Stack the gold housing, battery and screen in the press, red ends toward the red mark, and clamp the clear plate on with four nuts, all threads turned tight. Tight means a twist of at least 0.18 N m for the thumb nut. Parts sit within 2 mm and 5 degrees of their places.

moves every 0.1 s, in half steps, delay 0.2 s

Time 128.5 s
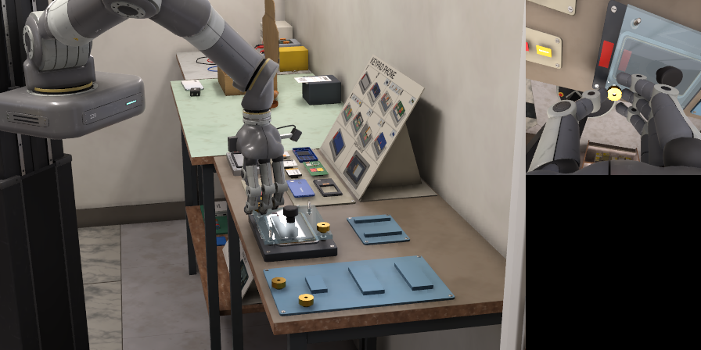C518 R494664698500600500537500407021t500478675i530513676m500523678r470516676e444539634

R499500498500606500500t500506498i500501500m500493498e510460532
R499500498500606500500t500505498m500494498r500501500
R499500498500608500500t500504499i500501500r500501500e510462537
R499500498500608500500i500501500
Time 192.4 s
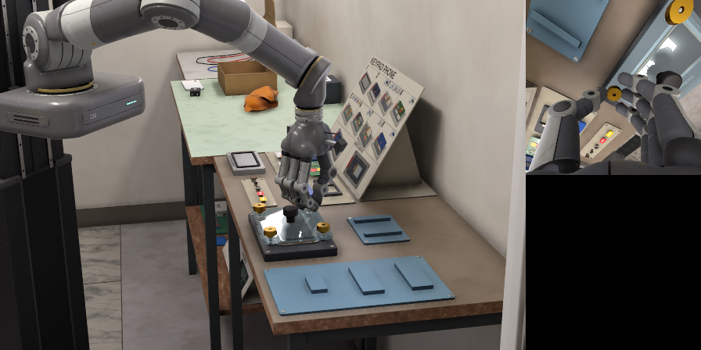C518 R522664702500600500423500436021t500478675i530516676m500523678r470516676e459546644

R499498498500608500500m500491497
R499498498500608500500t500509497e507458536
R498498501500608500500
R498498501500606500500
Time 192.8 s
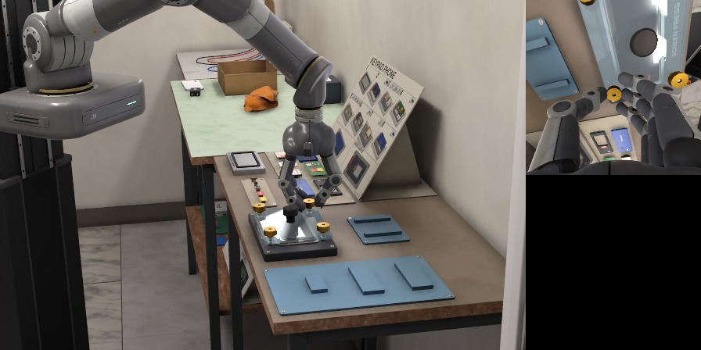C518 R522664701500600500403500524021t500478675i530516676m500523678r470516676e461535652

R498498501500606500500
R498498501500608500500t500507498m500491498e506468544
R498498501500608500500
R498498501500606500500
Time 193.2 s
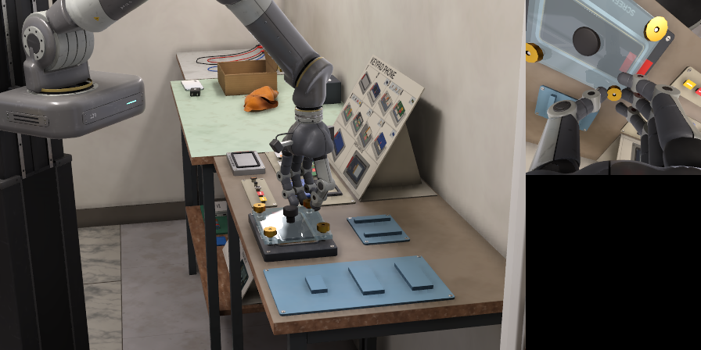C518 R521664701500600500452500588021t500478675i530515676m500523678r470516676e462526662

R498498501500606500500
R498500501500608500500t500506498i500501501r500501501
R501500502500598500500m500492498
R501498502500556500500t500505499m500493498
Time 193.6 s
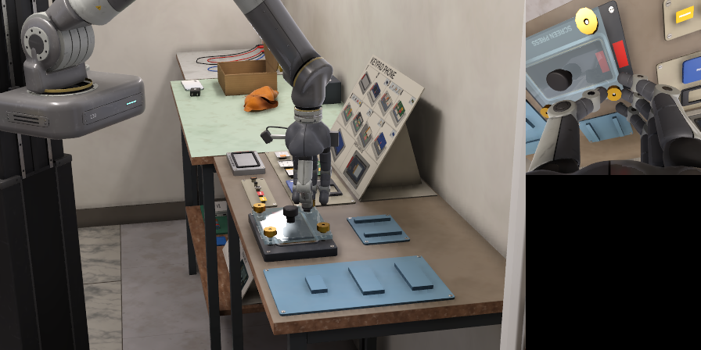C518 R521664701500600500532500595021t500478676i530515676m500523679r470516676e464520672

R500498500500518500500i500501500
Rt500505498r500501500
Rt500504498i500501500m500495498
Rt500503499m500496499
